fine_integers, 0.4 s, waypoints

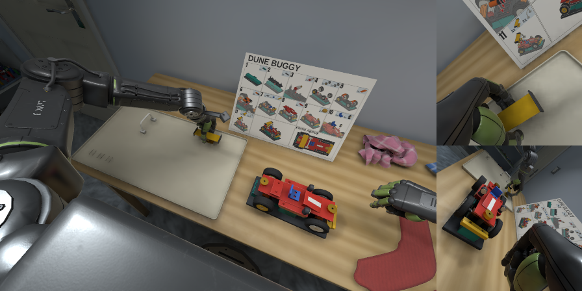R 405 -308 107, 23 21 -95, 19 95 26, 0, tips 21 44 80, 17 48 125, 6 43 75, -10 40 66, -22 39 60. L 498 241 40, -22 0 -98, -98 -1 22, 39, tips 15 -19 125, 24 -73 126, 6 -73 126, -10 -40 66, -21 -39 60. Base. Head 22 55. Camera 90 27 623, 53 22 -82, 38 -93 0
40482,-30790,10750,3174,28959,3507,0,2085,4429,8038,1742,4794,12458,569,4310,7461,-979,4025,6623,-2240,3895,5960,49812,24091,3966,21165,-20978,-2341,3914,1514,-1887,12458,2354,-7310,12564,619,-7292,12563,-984,-4014,6621,-2136,-3908,5953,0,0,0,3884,9547

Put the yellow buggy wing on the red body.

40484,-30768,10757,3173,28960,3493,0,2091,4375,7974,1741,4804,12462,592,4356,7492,-977,4026,6614,-2239,3896,5952,49811,24110,4006,21167,-20978,-2343,2471,1520,-2618,12460,2355,-6437,12568,618,-6378,12567,-985,-4015,6622,-2114,-3909,5966,-6,-9,2,3878,9545
